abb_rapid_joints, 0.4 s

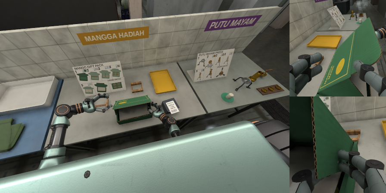R joints -20 -2 87 99 -24 -9, 472 -131 128, 87 40 -28, 36 -92 -17, 0, tips 0 -7 146, 12 8 146, -12 8 146. L joints -1 25 96 93 -73 0, 479 161 283, 28 -90 -33, -96 -24 -17, 53, tips 0 36 146, 12 -35 147, -12 -35 147. Torso joints 927. Base. Head -12 58. Camera 119 -13 854, 52 -11 -85, -21 -98 0
T_ROB_R: MoveAbsJ [-20.1,-2.0,87.2,99.2,-23.8,-9.4], vmax, fine, tool0;
T_ROB_R: g_MoveTo 0.0;
T_ROB_R: Set_thumb [0.0,-7.1,146.3];
T_ROB_R: Set_index [11.5,7.8,145.9];
T_ROB_R: Set_middle [-11.5,8.4,146.3];
T_ROB_L: MoveAbsJ [-1.1,24.8,95.8,93.5,-72.6,0.4], vmax, fine, tool0;
T_ROB_L: g_MoveTo 53.2;
T_ROB_L: Set_thumb [0.0,35.7,145.7];
T_ROB_L: Set_index [11.5,-34.6,146.6];
T_ROB_L: Set_middle [-11.5,-34.6,146.5];
Set_torso [926.5];
Set_base [0.0,0.0,0.0];
Set_head [-12.1,58.1];

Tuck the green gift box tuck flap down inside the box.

T_ROB_R: MoveAbsJ [-19.9,-1.9,86.9,99.3,-24.5,-9.4], vmax, fine, tool0;
T_ROB_R: Set_thumb [0.0,21.2,127.8];
T_ROB_R: Set_index [11.5,-11.3,136.9];
T_ROB_R: Set_middle [-11.5,-12.1,136.8];
T_ROB_L: MoveAbsJ [11.1,7.1,106.8,55.5,-101.1,16.4], vmax, fine, tool0;
T_ROB_L: g_MoveTo 53.3;
T_ROB_L: Set_thumb [0.0,35.5,145.7];
T_ROB_L: Set_index [11.5,-34.7,146.6];
T_ROB_L: Set_middle [-11.5,-34.7,146.4];
Set_base [-0.1,0.0,0.0];
